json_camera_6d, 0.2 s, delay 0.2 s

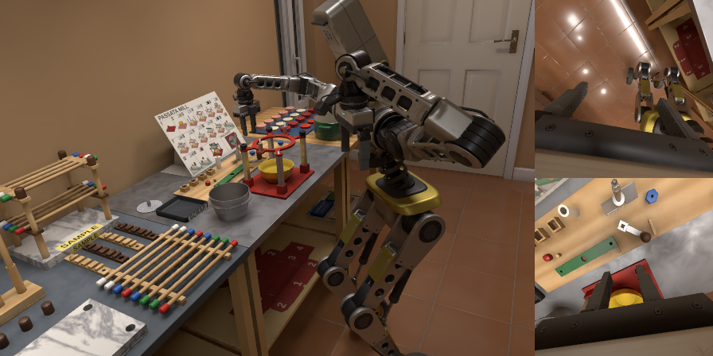R -75 -195 1695, 10 90 42, 71 -36 60, 38. L 206 -54 967, 10 90 43, -18 -41 90, 110. Base. Camera 709, -10 -90 -43
{"right": {"position": [-0.075, -0.195, 1.695], "rotation": [-0.694, -0.242, 0.678, 0.713, -0.362, 0.600], "gripper": 0.038}, "left": {"position": [0.206, -0.054, 0.967], "rotation": [-0.979, 0.167, -0.118, -0.178, -0.406, 0.896], "gripper": 0.110}, "base": [0.000, 0.000, 0.000]}

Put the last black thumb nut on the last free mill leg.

{"right": {"position": [-0.066, -0.210, 1.794], "rotation": [-0.717, -0.235, 0.657, 0.690, -0.373, 0.620], "gripper": 0.038}, "left": {"position": [0.206, -0.054, 0.967], "rotation": [-0.979, 0.167, -0.118, -0.178, -0.405, 0.897], "gripper": 0.110}, "base": [0.000, 0.000, 0.000]}
